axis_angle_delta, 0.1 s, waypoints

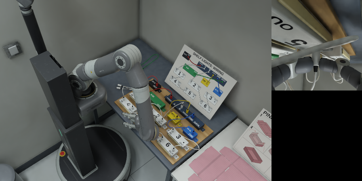R 263 -278 881, 39 66 -64, -86 51 1, 7, tips 0 -17 157, 30 108 170, 0 13 159, -30 107 170. Base. Camera -321 -952 2187, 40 50 -76, 78 -63 0

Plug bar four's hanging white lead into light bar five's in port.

position: 0.0 0.0 -0.3; rotation: 0.35 -0.93 0.07 0.8; gripper: 2.1; thumb: 0.0 -0.5 0.1; index: 0.0 1.7 -1.3; middle: 0.0 0.8 0.1; ring: 0.0 1.7 -1.2
base: 0.0 0.0 0.0
